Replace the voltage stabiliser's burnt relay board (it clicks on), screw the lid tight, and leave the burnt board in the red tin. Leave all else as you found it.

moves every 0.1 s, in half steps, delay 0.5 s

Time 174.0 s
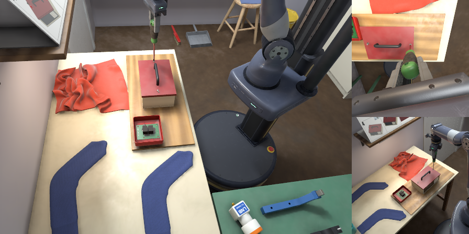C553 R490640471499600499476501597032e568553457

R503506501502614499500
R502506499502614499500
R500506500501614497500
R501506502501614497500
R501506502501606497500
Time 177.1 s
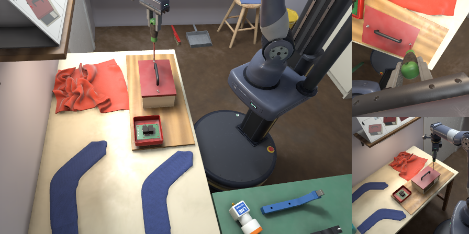C553 R489639471499600499413500550032e569553457

R502502499499386503500
R502502499498394501500
R500504500500434500500
R501506502500484500500
R503506501500544500500
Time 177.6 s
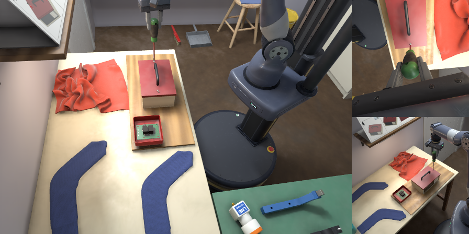C553 R489639471499600499415499447032e568553457

R503504501500590500500
R502504499501610497500
R502504499501614497500
R502504499501616497500
R503504501500614500500
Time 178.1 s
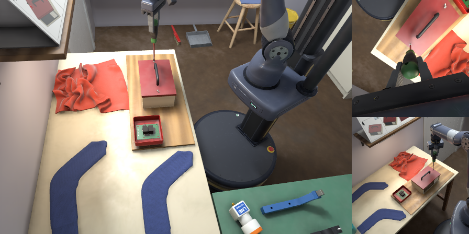C553 R489640471499600499455498411032e568553457

R503506501500616500500
R502504499501616497500
R502504499501614497500
R502506499502616499500
R503506501500614500500
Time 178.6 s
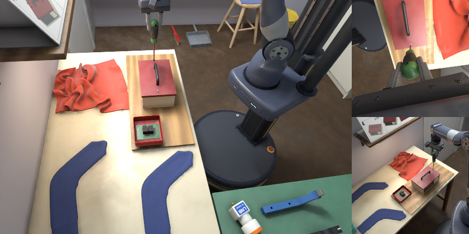C553 R489640471499600499400499492032e568553457

R500506500499616498500
R500506500501616497500
R500506500501616497500
R502506499502614499500
R502506499502616499500
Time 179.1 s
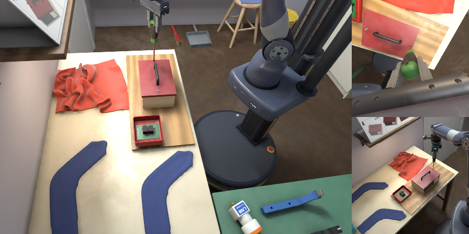C553 R490640471499600499446500584032e569553457

R500506500502616499500
R501506502501614497500
R501506502501614497500
R503506501502616499500
R502506499502614499500
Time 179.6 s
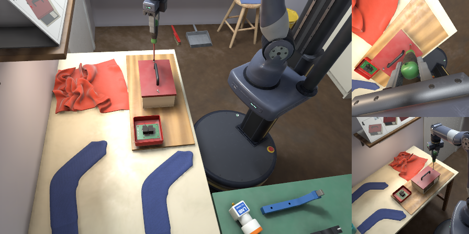C553 R490640470499600499549501587032e568553456

R500506500501606497500
R501506502501568497500
R503506501500526500500
hold
hold
